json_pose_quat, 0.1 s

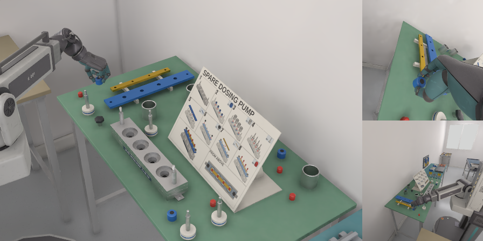R 522 346 66, 0 1 -100, 92 -40 0, 22, tips 15 26 122, 24 63 123, 6 64 123, -8 28 67, -17 30 58. Base. Camera -15 -1318 1220, 38 68 -63, 87 -49 -1
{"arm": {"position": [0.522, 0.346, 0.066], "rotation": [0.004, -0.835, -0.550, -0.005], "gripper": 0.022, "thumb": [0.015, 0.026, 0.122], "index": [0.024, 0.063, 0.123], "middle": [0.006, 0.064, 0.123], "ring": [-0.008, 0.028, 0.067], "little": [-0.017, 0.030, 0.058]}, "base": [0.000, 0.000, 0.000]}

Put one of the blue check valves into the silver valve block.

{"arm": {"position": [0.546, 0.324, 0.084], "rotation": [0.003, -0.876, -0.482, -0.005], "gripper": 0.008, "thumb": [0.017, 0.036, 0.119], "index": [0.023, 0.058, 0.122], "middle": [0.006, 0.059, 0.121], "ring": [-0.008, 0.028, 0.064], "little": [-0.016, 0.031, 0.057]}}
